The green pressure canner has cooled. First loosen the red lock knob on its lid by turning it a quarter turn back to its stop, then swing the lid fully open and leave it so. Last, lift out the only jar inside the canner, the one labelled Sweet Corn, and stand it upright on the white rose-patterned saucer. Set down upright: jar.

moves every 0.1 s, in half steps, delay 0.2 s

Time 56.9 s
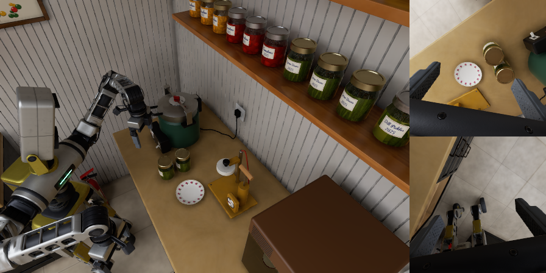C545 R430702323500600500474500404110e362660303 L434687437500600500526500597110e396654494

hold
L500500506500494500500
L504500516501486498494
L508500531499470498500
L512500547499452496494
L516498563500436494500
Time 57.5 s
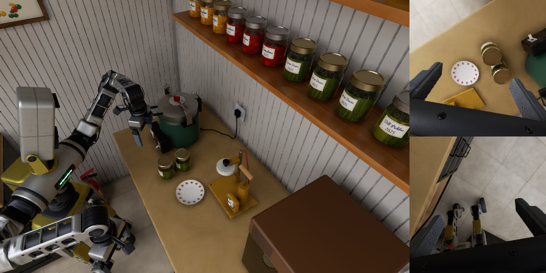C545 R430702323500600500474500404110e362660303 L435687439501600500518500598104e395654495

L518498576498424493494
L519500582498420493500
L519500582498418493494
L519500580498418493500
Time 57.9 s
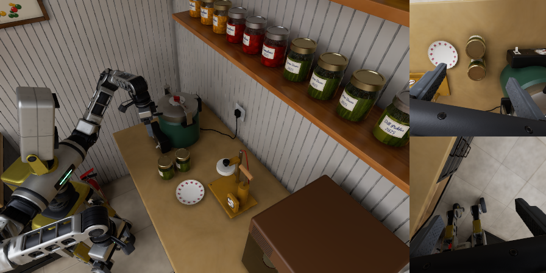C545 R430702323500600500474500404110e362660303 L439687454505600500468502595092e390656502

L521498583500418494494e469502521
L520498584500418494500e470500517
L519498582498418493494e470496512
L519500582496418493500e471496508
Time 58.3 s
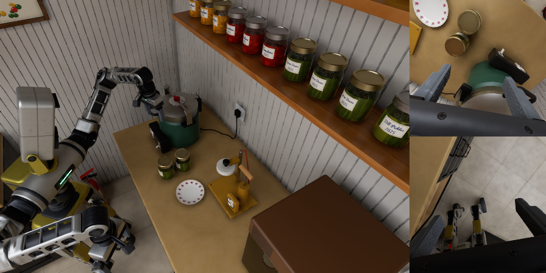C545 R430702323500600500474500403110e362659303 L443686472509600503418506557080e384658508

L519500580494420490494e476500510
L519500580493420490500
L521498583491420487494
L521500583491420487500
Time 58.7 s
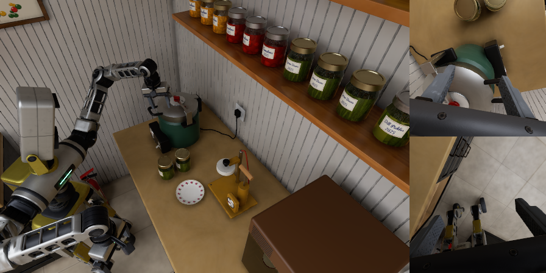C545 R430702323500600500474500404110e362660303 L447686490513599506401513499068e378658511

L519500580491418489494
L519498582491418489500
L519498582491420487494
L518500576491426487500
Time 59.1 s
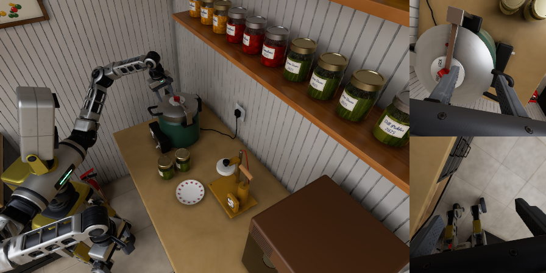C545 R430702323500600500474500404110e362659303 L451686508517598507422518440056e376660513

L517500567493434490500
L513500551496450493500
L507500533497466495500
L503500518499482498500
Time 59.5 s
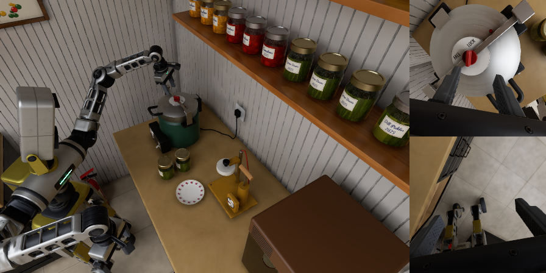C545 R430702323500600500474500404110e362659303 L455686524520597511465518408050e377660513

L502500507
hold
hold
L500502500500500500497
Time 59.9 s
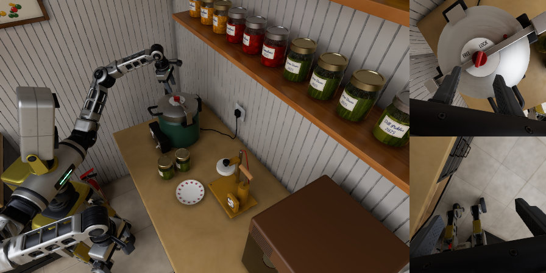C545 R430702323500600500474500404110e362659303 L456686528521597512477517404050e378660512

L504510501496500505500
L508522502492500512500
L513538504488500520495
L517552507485500523487
L517554507488500522500
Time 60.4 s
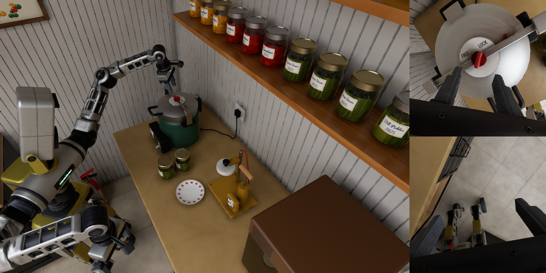C545 R430702323500600500474500404110e362659303 L457689528516598510476513404047e381660511

L511550505491500516496
L504536501
L502524501499500502490
L500512500
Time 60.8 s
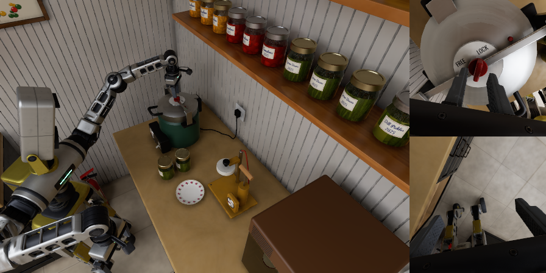C545 R430702323500600500474500403110e362659303 L460700529501600501475501403030e393665508

L500506500500500500480
L499502502500496500500
L499500502500486500500
L499500502500466500500
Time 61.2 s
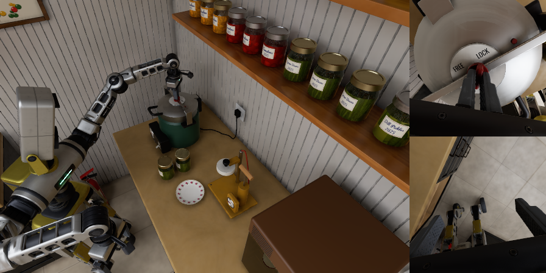C545 R430702323500600500474500404110e362659303 L460703529500600500475500403009e393666509

L499500502500446500500
L499500502500424500500
L499500502500406500500
L499500502500398500500
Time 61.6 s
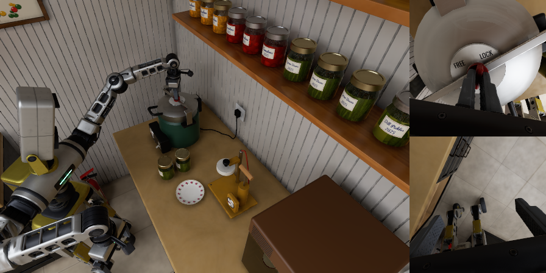C545 R430702323500600500474500404110e362659303 L460703529500600500499500400009e393665508

L499500502500396500500
L499500502500402500500
L499500502500412500500e501498498
L499500502500432500500
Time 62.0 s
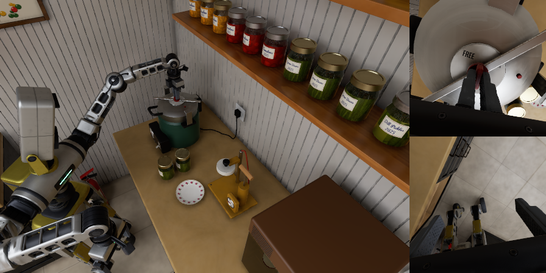C545 R430702323500600500474500404110e362659303 L460703529500600500567500426009e393663507

L499500502500454500500
L499500502500472500500
L499500502500484500500
hold
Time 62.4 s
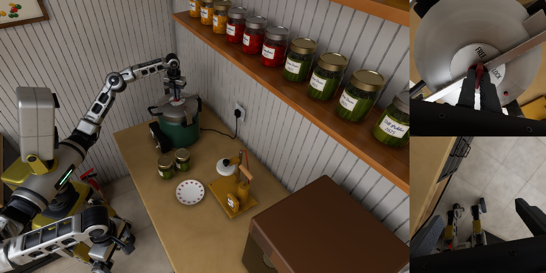C545 R430702323500600500474500404110e362659303 L460703529500600500595500469009e393663506

hold
L499500502500498500519
hold
L499490502500500500500
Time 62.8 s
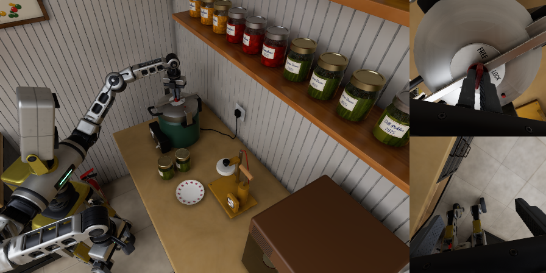C545 R430702323500600500474500404110e362659303 L460703529500600500597500474009e393662506

L499480498500500500500
L495472495501494496500
L488470492503488490500
L478478488507482483500
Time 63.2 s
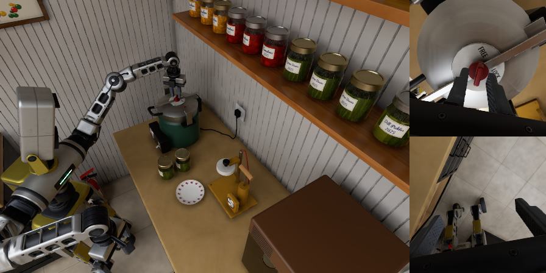C545 R430702323500600500474500404110e362659303 L460700529500600500597500475028e394662505

L473490484508478479500
L470498481506474477500
L468504481507474475500
L466502480507474475500
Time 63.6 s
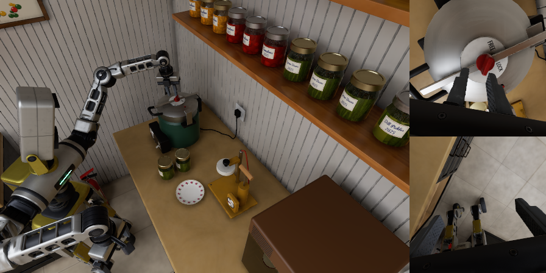C545 R430702323500600500474500404110e362659303 L455697526513599506599487489028e381657509

L466502480505472474500e421502515
L464502480505472474500e427518523
L462502479505474474500e430528526
L456502473505474474500e430536526
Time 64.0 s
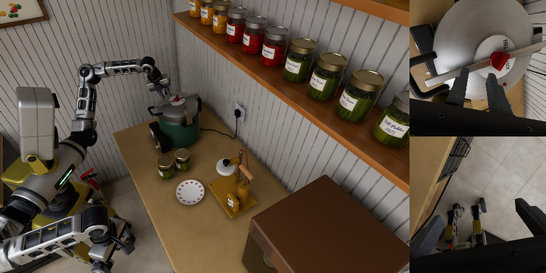C545 R430702323500600500474500404110e362660303 L448697522530594515594468509028e362656513

L448504469503474474500e431544524
L443508466502476471500e430550522
L439514464499478473500e432556521
L439524466499480475500e439562518
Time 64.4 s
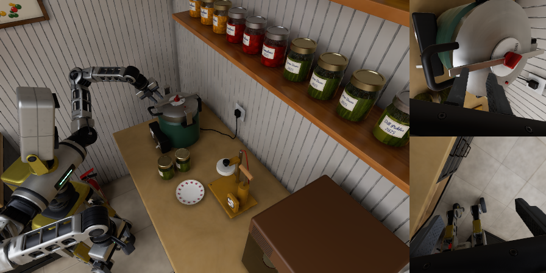C545 R430702323500600500474500404110e362660303 L437698516545585526582449525028e346663518

L445534468500482477500e448564517
L457534474498488483500e465558513
L471528484499492489500e476536506
L488516492
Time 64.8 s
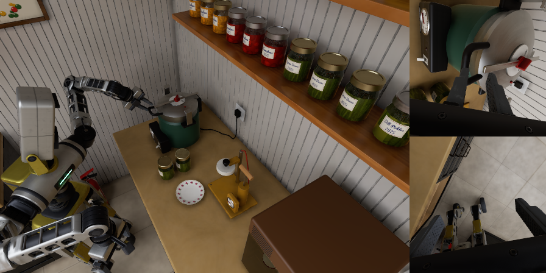C545 R430702323500600500474500404110e362660303 L425704509557575533566434535028e332677522

hold
hold
L500500500
L498500499500500500500
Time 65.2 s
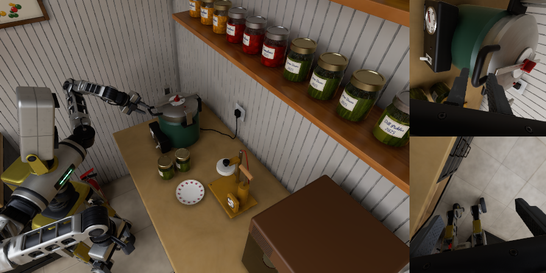C545 R430702323500600500474500404110e362659303 L422706507559573534563432537028e329681523

Le513526514
L500500500e530548527
Le538552527
Le539550523
Le542550520
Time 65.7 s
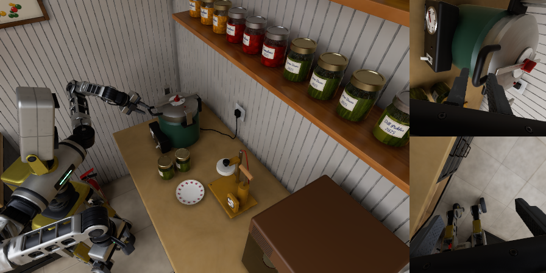C545 R430702323500600500474500404110e362659303 L422706507559573534563432537028e332687526

Le541548518
Le538540513
hold
hold
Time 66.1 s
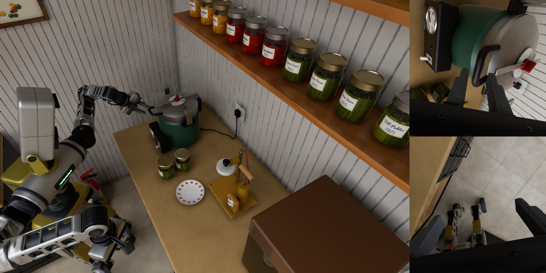C545 R430702323500600500474500404110e362660303 L422706507559573534563432537028e340698530

L502500501
L505506504
L510514507500500500497
L518522511500500500496
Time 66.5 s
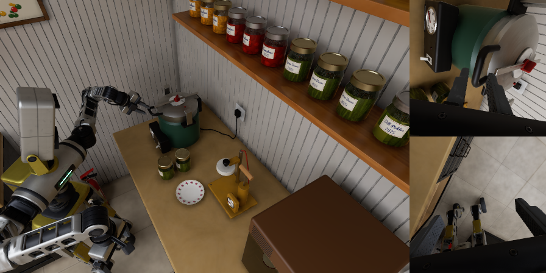C545 R430702323500600500474500404110e362660303 L422706507559573534563432537028e343700531

L523528513500500500497
L520526512
L512518508500500500497
L507510504
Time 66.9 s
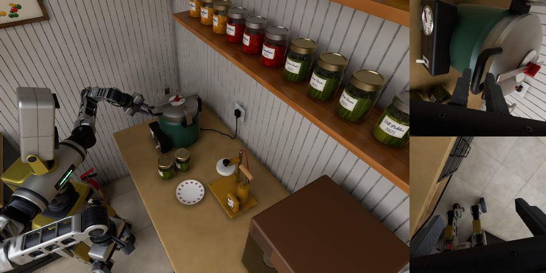C545 R430702323500600500474500404110e362660303 L426711509559573534563432537022e342700531

L504502501501500498497
L503488503501500496500
L501472502504500493497
L503452503508500488500
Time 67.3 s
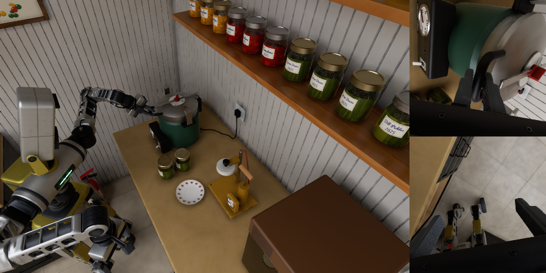C545 R430702323500600500474500404110e362660303 L428714510559573535563432537016e341700531

L509438507511500484500e519506505
L516424511512500478500
L522414512513500477500
L531406517513500477500
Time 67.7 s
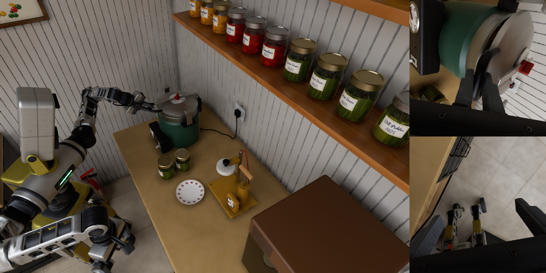C545 R430701323500600500474500403110e362660303 L428705511564567538558426533014e343700531

L538400521513500477497
L543400524512500478508
L548404528512500478500
L555408532512500480500
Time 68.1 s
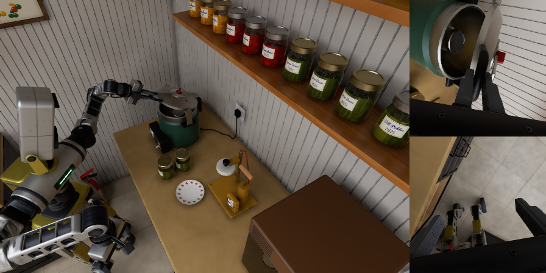C545 R430702323500600500474500404110e362659303 L433685514574552543545415526014e353699532

L559412535509500482500
L564420539507498483500
L568426540506498485500e619518458
L571434543506498487500
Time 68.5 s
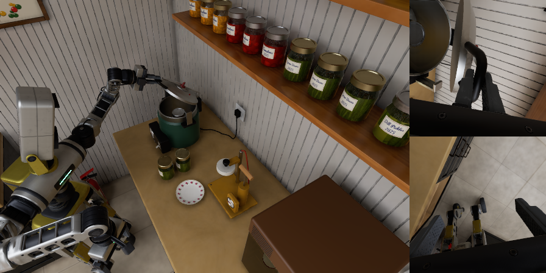C545 R430702323500600500474500404110e362659303 L444666520580539546534408519014e372700531

L577438544505500489500
L578446547505500491500
L582454548505498491500
L584462548504498493500e535470470
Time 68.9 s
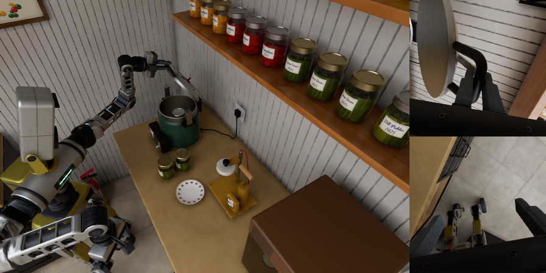C545 R430702323500600500474500404110e362659303 L459651529582531548527405515014e394701522

L584470548502500494500e528462473
L580478547e522464473
L575484544501500496500e515460477
L566492539e507460481
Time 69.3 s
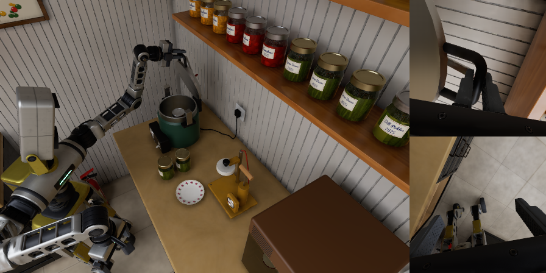C545 R430702323500600500474500404110e362659303 L477643539583526548523404513014e403695514

L557496533e505462481
L544498527e503466482
L535500522e503472482
L523500515501498498500e503480488
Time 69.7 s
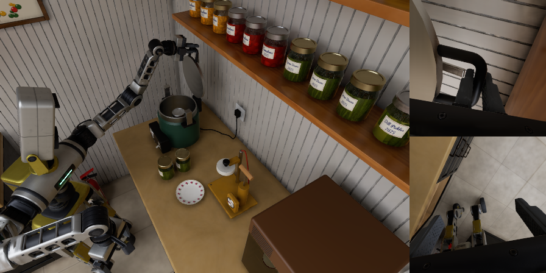C545 R430702323500600500474500404110e362660303 L492641548584525548522403512014e406686509

L514500510e502486492
L507500506
hold
hold
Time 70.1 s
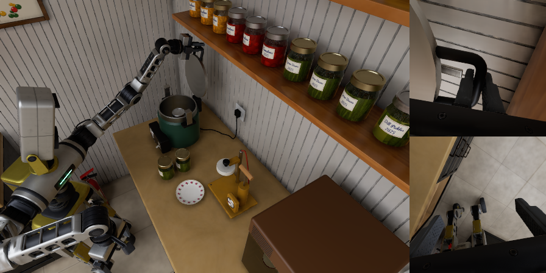C545 R430702323500600500474500403110e362659303 L498641551584525549522403512014e407681506

L499498502498500499513
hold
hold
hold
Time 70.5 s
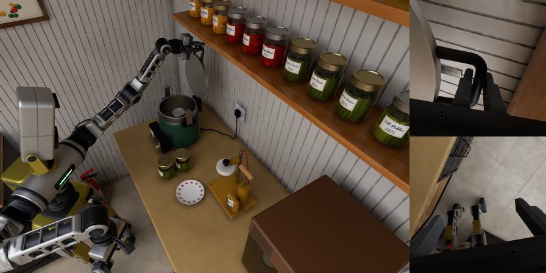C545 R430702323500600500474500404110e362659303 L498641552584525549521403512027e407680506

L495500495
L484496489
L466490480
L445486468
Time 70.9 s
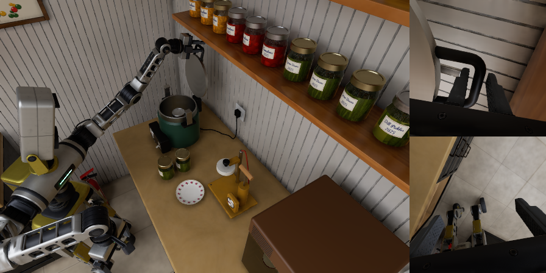C545 R430702323500600500474500404110e362659303 L498641551584525549521403512027e407680506

L435492463501502504504
L437504464503504511500
L446522469503508519508
L456542473505512526500
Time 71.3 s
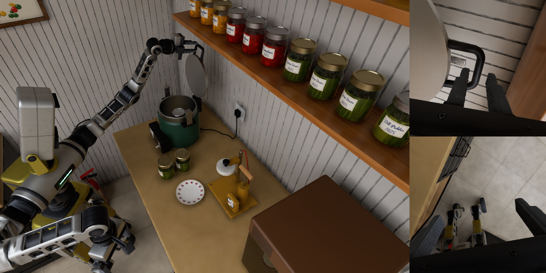C545 R430702323500600500474500404110e362659303 L487638545584525549522403512031e403685512

L459552474506514531507
L461556477505514535500
L465558478505514535508
L472560482505514535500
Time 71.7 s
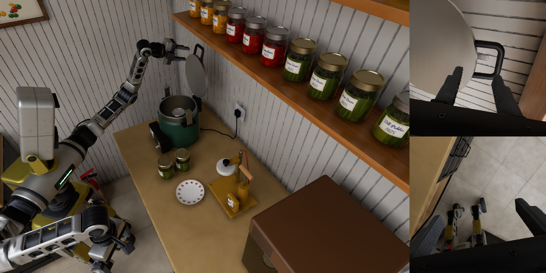C545 R430702323500600500474500404110e362659303 L477646539582538544539408506046e398689517

L477562485507514535507
L483564487507514533500
L488564490505512533507
L488564492505512533500
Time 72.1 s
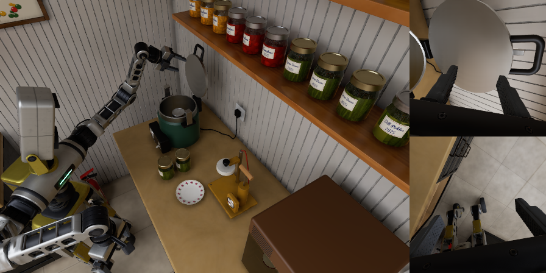C545 R430702323500600500474500404110e362659303 L470659535574556538562421496061e395691519

L488564490505514533507
L488564490505514533500
L488564492505514533507
L488562492507514533500
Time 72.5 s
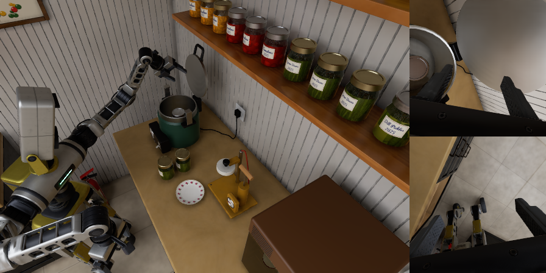C545 R430702323500600500474500404110e362659303 L467673532562571534578439486075e394694521

L486562490507514533507
L486562490505512533500e490498506
L486562492505512533507e483490508
L485560496505514533500e486490506
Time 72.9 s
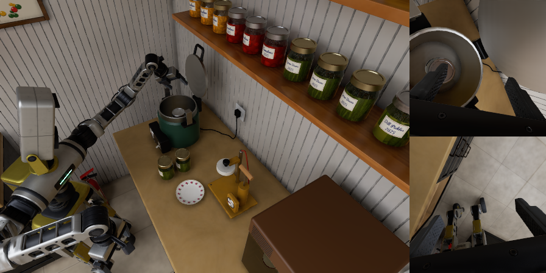C545 R430702323500600500474500404110e362659303 L464687530546583532588461474089e393697522

L485558494505514533507e491492504
L488556492506512531500e496490501
L489548495505510526500e498492499
L493532496503508518500e502496499
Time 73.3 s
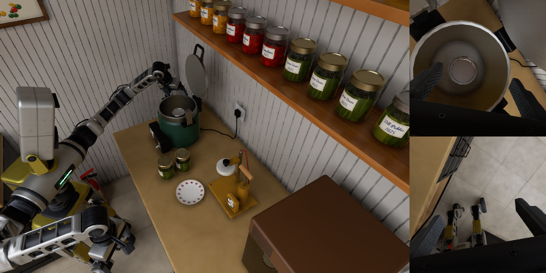C545 R430701323500600500474500403110e362659303 L461700529527590533592485464103e390695523

L494518498501504511500e500498500
hold
L500502500500500500503
hold
